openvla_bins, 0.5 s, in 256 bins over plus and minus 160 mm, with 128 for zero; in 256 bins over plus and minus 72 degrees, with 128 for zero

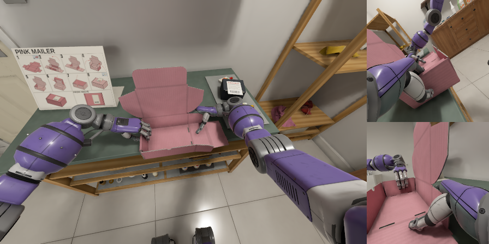R 38 13 625, -60 76 23, -78 -63 3, 82, tips 34 3 125, 19 101 125, 4 97 125, -12 94 122. L -173 72 549, 29 56 78, -94 30 13, 15, tips 16 -35 122, 21 -65 125, 4 -66 125, -12 -67 121. Base. Head -9 52. Camera 1268, 0 -62 -78

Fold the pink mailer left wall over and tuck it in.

128 128 128 128 128 128 234 128 128 128 128 128 128 128 128 128 128 128 128 128 128 128 128 128 128 117 128 141 129 128 120 128 128 120 128 128 118 129 128 128 128 128 128
